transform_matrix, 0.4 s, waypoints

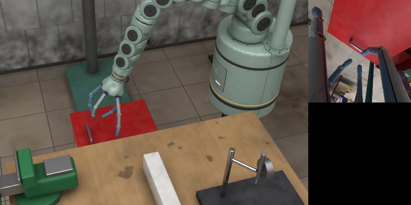R 622 -45 696, 40 0 -92, 28 95 12, 182, tips 0 -140 170, 17 -6 191, 76 105 176, -18 24 191, -28 -9 191. Camera 888 1354 2092, -25 -69 -68, -95 31 3
matrix: -0.875 0.279 0.396 0.622 0.304 0.953 -0.001 -0.045 -0.378 0.120 -0.918 0.696; gripper: 0.182; thumb: 0.000 -0.140 0.170; index: 0.017 -0.006 0.191; middle: 0.076 0.105 0.176; ring: -0.018 0.024 0.191; little: -0.028 -0.009 0.191

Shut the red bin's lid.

matrix: -0.882 0.282 0.378 0.608 0.304 0.953 -0.003 -0.048 -0.361 0.113 -0.926 0.717; thumb: 0.000 -0.139 0.171; index: 0.016 -0.005 0.191; ring: -0.017 0.024 0.191
